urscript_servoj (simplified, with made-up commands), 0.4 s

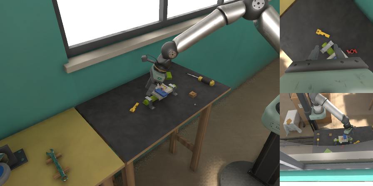R joints 81 45 40 89 -38 33 9, 445 -530 962, 34 -27 -90, -61 -79 0, 50. Torso joints 528. Camera 975 65 1513, -51 -64 -58, -77 64 -3
servoj([1.4215, 0.7868, 0.7018, 1.5528, -0.6557, 0.5768, 0.1631])
rq_move(139)
set_torso([0.528])

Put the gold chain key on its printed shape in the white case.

servoj([1.5211, 1.1520, 1.0881, 1.1631, -0.6120, 0.9236, -0.7670])
